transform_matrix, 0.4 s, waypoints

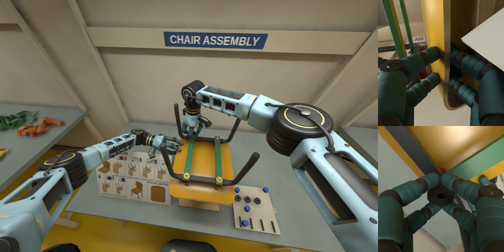R 546 26 1055, 0 0 -100, -80 60 0, 0, tips 19 -8 128, 19 7 129, -19 8 129, -19 -6 129. L 512 88 979, -11 -98 -17, 10 16 -98, 1, tips 18 10 130, 19 -7 130, -19 -7 131, -19 11 130. Base. Camera 138 8 1502, 71 6 -70, 8 -100 0
right matrix: -0.604 -0.797 0.000 0.546 -0.797 0.604 -0.001 0.026 0.001 -0.001 -1.000 1.055; gripper: 0.000; thumb: 0.019 -0.008 0.128; index: 0.019 0.007 0.129; middle: -0.019 0.008 0.129; ring: -0.019 -0.006 0.129
left matrix: -0.989 0.101 -0.108 0.512 0.123 0.159 -0.979 0.088 -0.081 -0.982 -0.170 0.979; gripper: 0.001; thumb: 0.018 0.010 0.130; index: 0.019 -0.007 0.130; middle: -0.019 -0.007 0.131; ring: -0.019 0.011 0.130
base: 0.000 0.000 0.000

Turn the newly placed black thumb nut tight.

right matrix: -0.694 -0.720 -0.002 0.546 -0.720 0.694 -0.001 0.026 0.002 0.001 -1.000 1.057; thumb: 0.019 0.001 0.125; index: 0.019 -0.010 0.121; middle: -0.019 -0.008 0.121; ring: -0.019 0.010 0.120
left matrix: -0.989 0.104 -0.108 0.512 0.124 0.170 -0.978 0.089 -0.083 -0.980 -0.181 0.979; gripper: 0.000; thumb: 0.019 -0.016 0.113; index: 0.020 0.025 0.109; middle: -0.018 0.026 0.108; ring: -0.018 -0.030 0.093
